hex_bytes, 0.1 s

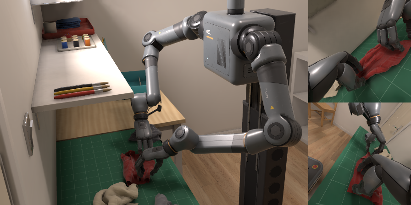R -71 769 1329, 2 100 1, 8 0 -100, 42, tips 17 18 124, 26 76 125, 6 76 125, -15 76 121. L -68 762 1153, -25 97 3, 96 26 -8, 21, tips 17 -30 122, 25 -67 124, 6 -68 124, -15 -70 121. Base. Camera 1581, -2 38 93, 100 6 0

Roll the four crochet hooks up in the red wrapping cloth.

8018038288008008009098008008008008008008008008008008008007FF7FF830800800800B68800800800800800800800800800800800800800800800
